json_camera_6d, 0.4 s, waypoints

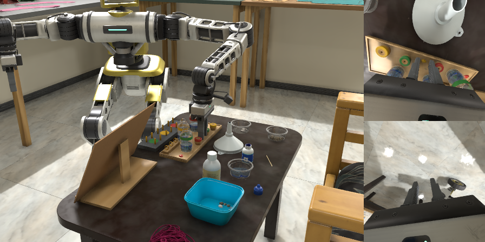R -610 -124 1352, 0 92 39, -45 -35 82, 30. L 72 46 1303, 1 92 39, -37 37 -85, 23. Base. Camera 586, -1 -92 -39
{"right": {"position": [-0.610, -0.124, 1.352], "rotation": [-0.895, 0.176, -0.410, -0.446, -0.348, 0.825], "gripper": 0.030}, "left": {"position": [0.072, 0.046, 1.303], "rotation": [0.930, 0.136, -0.343, -0.369, 0.370, -0.853], "gripper": 0.023}, "base": [0.000, 0.000, 0.000]}

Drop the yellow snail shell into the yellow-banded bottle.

{"right": {"position": [-0.610, -0.124, 1.352], "rotation": [-0.895, 0.176, -0.410, -0.446, -0.348, 0.825], "gripper": 0.030}, "left": {"position": [0.072, 0.056, 1.308], "rotation": [0.930, 0.136, -0.343, -0.369, 0.368, -0.853], "gripper": 0.023}, "base": [0.000, 0.000, 0.001]}
